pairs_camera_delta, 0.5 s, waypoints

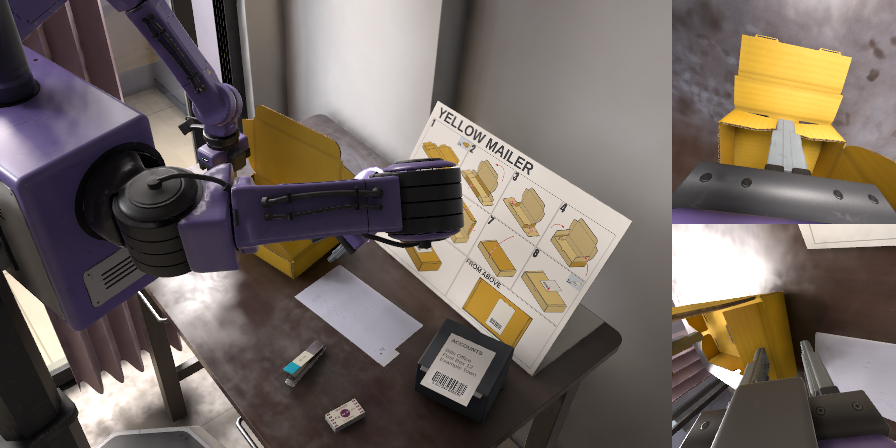R -19 37 1311, -40 40 82, 65 76 -5, 44. L -221 -70 1443, 1 74 67, 65 -51 56, 0. Base. Camera 957, 0 -74 -67

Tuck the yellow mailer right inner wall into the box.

R: position x=+1 y=+6 z=+7 rotation rx=-13.4 ry=+10.0 rz=-11.4 grip=-1 | L: position x=-1 y=+4 z=+6 rotation rx=-0.2 ry=-0.3 rz=+0.1 grip=+5 | base forward=+0 left=+0 turn_left=+0.0
